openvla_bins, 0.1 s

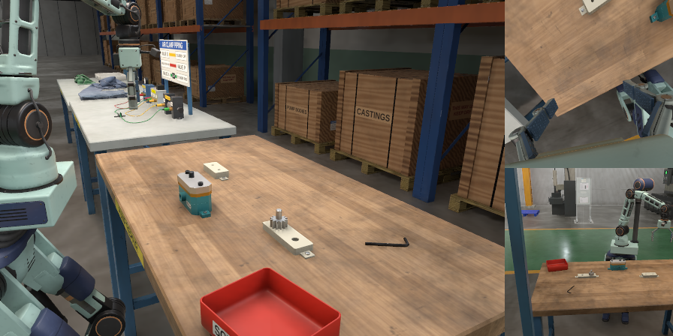R -383 -204 1294, 0 95 31, 21 31 -93, 138. Base. Camera 431, 0 -95 -31

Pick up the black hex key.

134 128 126 128 128 127 255 128 128 128
